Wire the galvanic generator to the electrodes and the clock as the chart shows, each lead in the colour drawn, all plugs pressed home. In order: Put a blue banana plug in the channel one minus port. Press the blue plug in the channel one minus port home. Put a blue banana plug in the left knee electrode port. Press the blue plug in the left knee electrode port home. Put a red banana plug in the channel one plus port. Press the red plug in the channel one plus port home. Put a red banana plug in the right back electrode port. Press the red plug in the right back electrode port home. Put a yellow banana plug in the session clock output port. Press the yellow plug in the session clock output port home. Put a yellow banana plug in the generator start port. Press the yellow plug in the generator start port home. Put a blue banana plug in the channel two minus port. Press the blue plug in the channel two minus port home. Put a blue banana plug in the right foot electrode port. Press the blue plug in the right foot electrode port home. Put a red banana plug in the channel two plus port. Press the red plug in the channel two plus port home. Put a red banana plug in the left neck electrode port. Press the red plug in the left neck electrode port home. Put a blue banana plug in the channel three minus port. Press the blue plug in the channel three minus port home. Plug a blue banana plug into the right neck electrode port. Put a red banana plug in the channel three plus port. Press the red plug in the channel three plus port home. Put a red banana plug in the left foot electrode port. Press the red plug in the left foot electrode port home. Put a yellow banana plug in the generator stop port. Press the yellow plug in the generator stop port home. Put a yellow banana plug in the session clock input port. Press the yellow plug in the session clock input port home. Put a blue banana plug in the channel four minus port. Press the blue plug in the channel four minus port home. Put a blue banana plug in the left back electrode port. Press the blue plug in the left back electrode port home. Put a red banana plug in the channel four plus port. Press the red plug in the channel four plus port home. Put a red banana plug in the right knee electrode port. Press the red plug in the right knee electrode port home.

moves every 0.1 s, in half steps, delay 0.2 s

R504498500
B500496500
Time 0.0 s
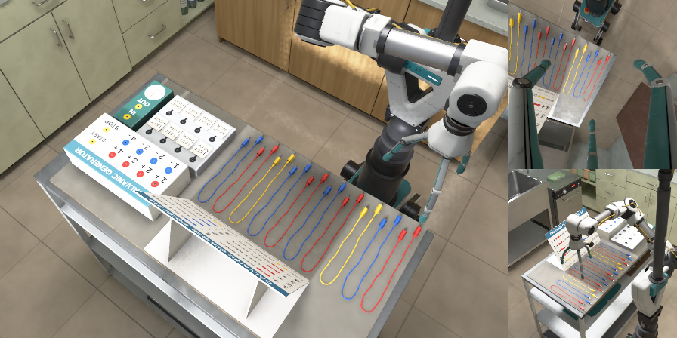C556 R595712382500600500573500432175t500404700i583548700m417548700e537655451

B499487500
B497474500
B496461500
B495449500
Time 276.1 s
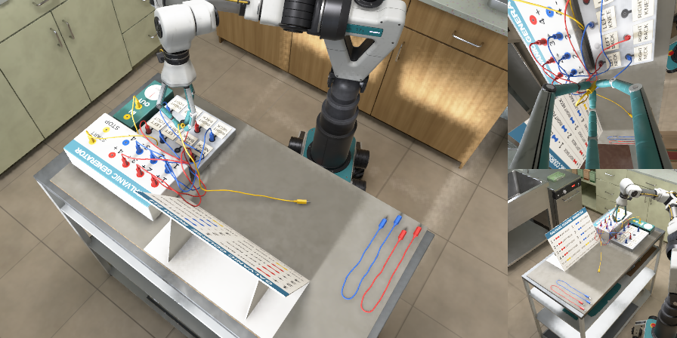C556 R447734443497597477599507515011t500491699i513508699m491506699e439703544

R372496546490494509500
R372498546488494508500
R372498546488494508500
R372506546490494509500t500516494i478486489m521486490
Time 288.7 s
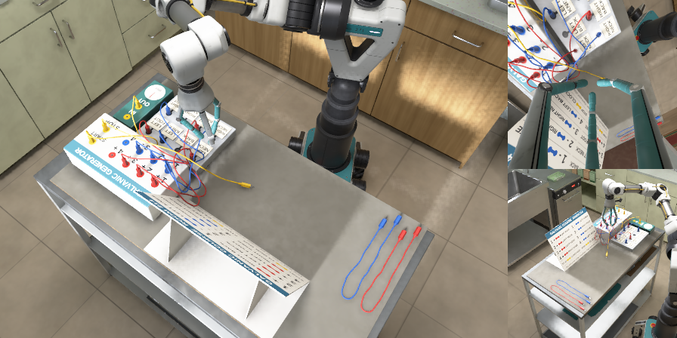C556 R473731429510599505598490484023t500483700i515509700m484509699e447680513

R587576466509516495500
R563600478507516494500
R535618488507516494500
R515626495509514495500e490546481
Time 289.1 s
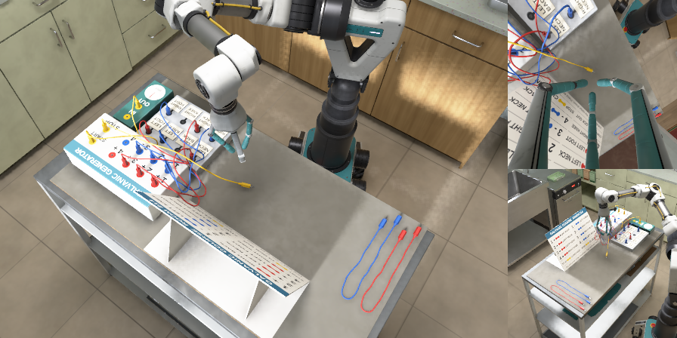C556 R493741421514598510596489474023t500483700i515509700m484509699e453678499

R504628500509514495500e491544486
R500624500508514497500
R501612503505512498500
R501592503505508498500
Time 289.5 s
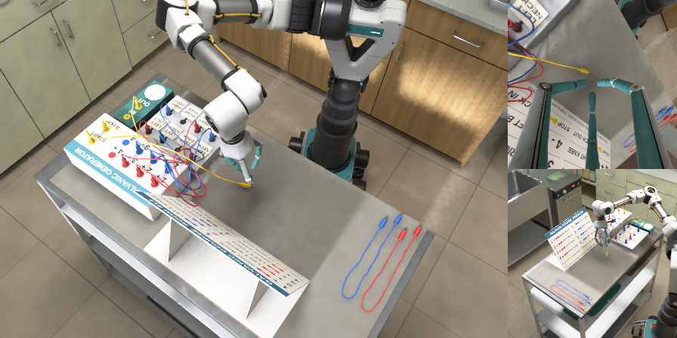C556 R496760420518597514593487466023t500483700i515509700m484509699e452684496

R504556501
R502524501500502500500
R502504501
hold
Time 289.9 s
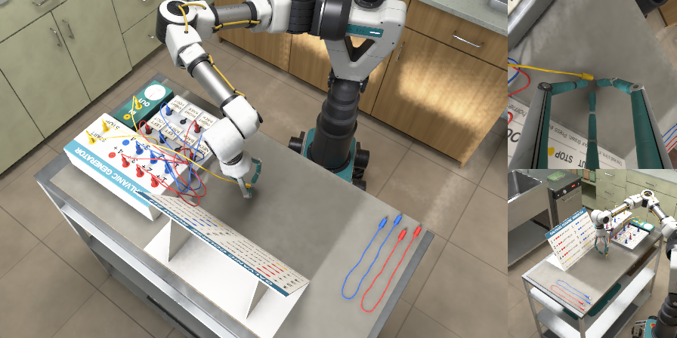C556 R496778420521596516591487460023t500483700i515509700m484509699e451691494

hold
hold
hold
hold
R500496504499516502500
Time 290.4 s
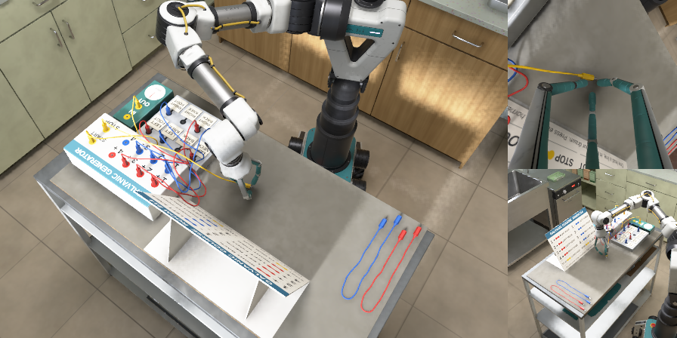C556 R496778420521597516591487460023t500483700i515509700m484509699e451692494

R497496507499532502500e491494522
R496496511499542502500e487494533
R494494510499546502500e486496535
R496496509499546502500
R494496509499546502500
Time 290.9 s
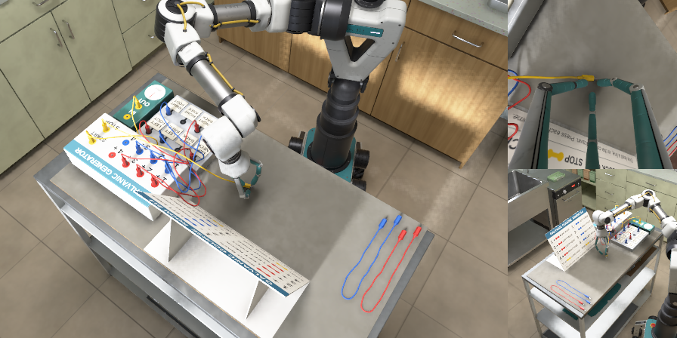C556 R496778420522597512584488447023t500483700i515509700m484509699e449690497

R496496509499546502500
R494496510500546500500
R494496510499546497500
R494496510499546497500
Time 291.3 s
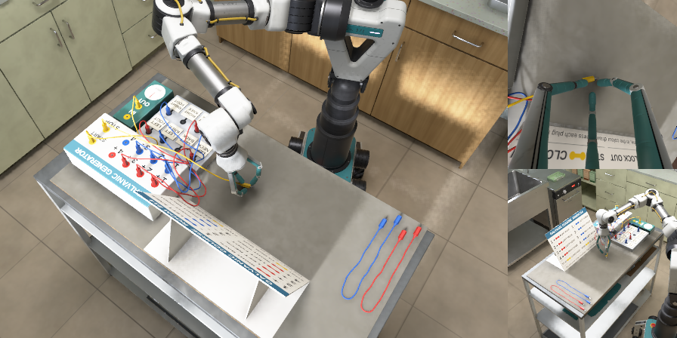C556 R494778421523597506566488426023t500483700i515509700m484509699e447691503

R490500513499540497500
R488502515501534498500
R490502513501522498500e492506527
hold
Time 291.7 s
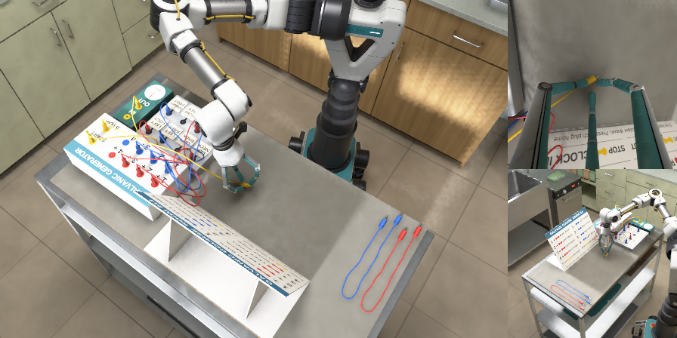C556 R493777423525597498544487411023t500483700i515509700m484509699e444693509

hold
hold
hold
hold
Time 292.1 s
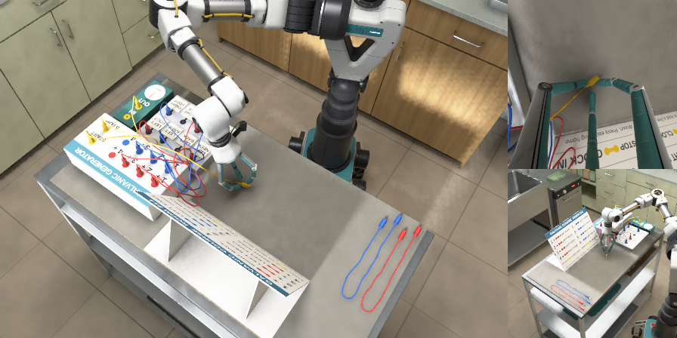C556 R491778424526597496535487407023t500483700i515509700m484509699e443693513

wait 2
R509510506500504500500
R513520510500508500500
R512524509
R507518505
R506512500
